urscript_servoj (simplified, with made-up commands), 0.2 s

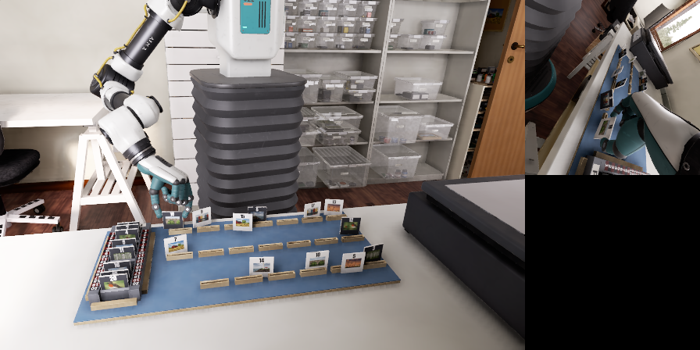R joints -19 40 118 63 -61 -67, 332 -286 57, 25 -7 -97, 29 96 0, 27, tips 15 17 124, 15 75 125, 7 43 71, -10 40 63, -21 39 57. Torso joints 388. Base. Camera 1065 -333 460, -86 31 -39, 33 94 2
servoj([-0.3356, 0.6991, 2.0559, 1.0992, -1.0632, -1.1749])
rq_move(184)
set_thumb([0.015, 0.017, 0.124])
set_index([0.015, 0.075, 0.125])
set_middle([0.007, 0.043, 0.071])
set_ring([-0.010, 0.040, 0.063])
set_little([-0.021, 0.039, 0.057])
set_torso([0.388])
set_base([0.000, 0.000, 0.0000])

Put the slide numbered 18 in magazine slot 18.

servoj([-0.3563, 0.8094, 2.1339, 1.1390, -1.0302, -1.0759])
rq_move(222)
set_thumb([0.016, 0.022, 0.124])
set_index([0.016, 0.071, 0.125])
set_middle([0.007, 0.043, 0.069])
set_ring([-0.011, 0.041, 0.061])
set_little([-0.021, 0.040, 0.055])
set_base([0.000, 0.000, -0.0001])
